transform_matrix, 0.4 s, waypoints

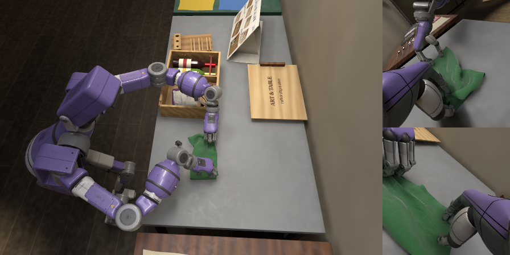R 615 -59 16, 2 0 -100, 99 16 2, 30, tips 14 24 125, 21 69 126, 4 69 126, -12 70 122. L 620 130 23, 0 -3 -100, 1 100 -3, 25, tips 15 -27 124, 21 -67 125, 4 -67 125, -13 -68 122. Base. Camera 656 -617 1202, -9 56 -83, 99 9 -4
right matrix: -0.161 0.987 0.015 0.615 0.987 0.161 0.001 -0.059 -0.002 0.015 -1.000 0.016; gripper: 0.030; thumb: 0.014 0.024 0.125; index: 0.021 0.069 0.126; middle: 0.004 0.069 0.126; ring: -0.012 0.070 0.122
left matrix: -1.000 0.008 -0.003 0.620 0.008 0.999 -0.034 0.130 0.003 -0.034 -0.999 0.023; gripper: 0.025; thumb: 0.015 -0.027 0.124; index: 0.021 -0.067 0.125; middle: 0.004 -0.067 0.125; ring: -0.013 -0.068 0.122
base: 0.000 0.000 0.000

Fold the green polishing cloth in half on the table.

right matrix: -0.161 0.987 0.008 0.615 0.987 0.161 0.002 -0.060 0.001 0.009 -1.000 0.015; gripper: 0.031; thumb: 0.015 0.024 0.124; middle: 0.004 0.069 0.125
left matrix: -1.000 0.007 -0.003 0.620 0.007 0.999 -0.036 0.131 0.003 -0.036 -0.999 0.030; gripper: 0.030; thumb: 0.015 -0.024 0.124; index: 0.021 -0.069 0.125; middle: 0.004 -0.069 0.125; ring: -0.013 -0.070 0.122
